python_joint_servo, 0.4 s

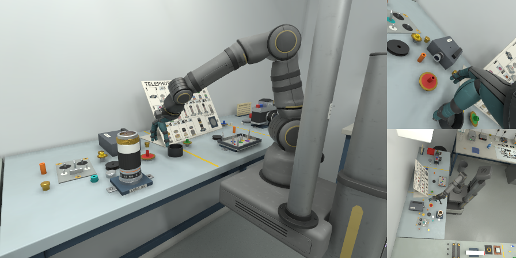R joints -48 6 0 116 -44 40 78, 396 268 65, 0 -1 -100, 100 0 0, 76, tips 12 -5 104, 20 83 105, 5 83 105. Torso joints 462. Base. Camera -223 641 314, 73 -63 -27, -65 -76 2
arm.servo_j([-0.831, 0.099, -0.003, 2.031, -0.766, 0.697, 1.353])
arm.gripper.move(0.076)
arm.move_thumb(0.012, -0.005, 0.104)
arm.move_index(0.020, 0.083, 0.105)
arm.move_middle(0.005, 0.083, 0.105)
torso.move(0.462)
base.move(0.000, 0.000, 0.000)

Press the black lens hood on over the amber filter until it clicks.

arm.servo_j([-0.833, 0.106, -0.002, 2.024, -0.768, 0.701, 1.357])
arm.move_middle(0.006, 0.084, 0.105)
base.move(-0.001, -0.068, 0.002)
